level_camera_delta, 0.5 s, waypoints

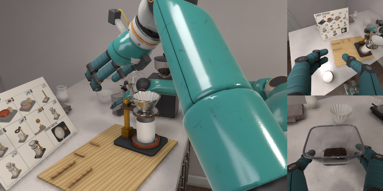R -127 521 1258, -52 64 56, 73 -1 68, 103, tips 0 -61 146, 12 60 147, -12 59 147. L -81 154 514, -53 67 51, 71 2 71, 35, tips 0 27 145, 12 -26 147, -12 -26 146. Base. Camera 579, 0 35 94, 100 1 0

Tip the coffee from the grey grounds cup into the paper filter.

R499503502500500500492t500505500i500495500m500497500 L500500500500500500501t500500500i500499500m500500500 B500500500
